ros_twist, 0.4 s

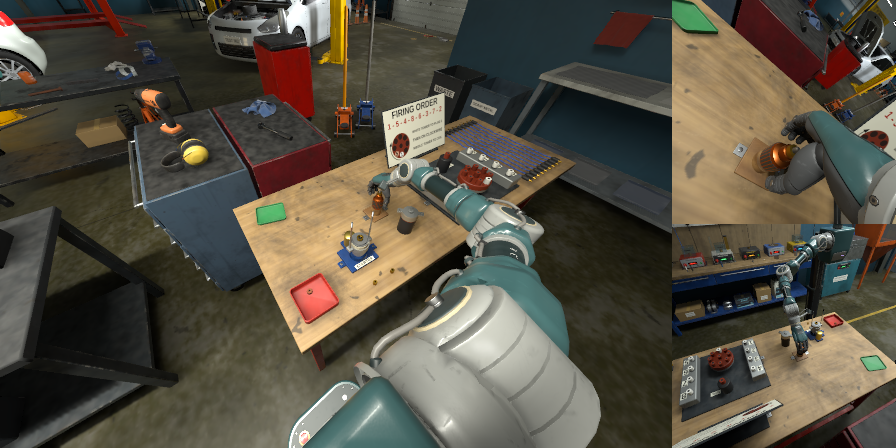R 521 -584 933, 1 0 -100, 100 -7 1, 68, tips 15 5 125, 21 88 125, 4 89 125, -12 89 122, -28 94 107. Base. Head -38 50. Camera 113 -55 1552, 50 -39 -77, -62 -79 0

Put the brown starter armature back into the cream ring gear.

twist: {linear: {x: -0.001, y: 0.000, z: -0.029}, angular: {x: -0.02, y: 0.00, z: -0.02}}
gripper: {position: 0.059}
thumb: {thumb_x: 0.000, thumb_y: 0.002, thumb_z: 0.000}
index: {index_x: 0.000, index_y: -0.009, index_z: 0.000}
middle: {middle_x: 0.000, middle_y: -0.005, middle_z: 0.000}
ring: {ring_x: 0.000, ring_y: -0.009, ring_z: 0.000}
little: {little_x: -0.002, little_y: -0.003, little_z: 0.001}
cmd_vel: {linear: {x: 0.000, y: 0.000}, angular: {z: 0.000}}
head: {pan: 0.00, tilt: 0.00}
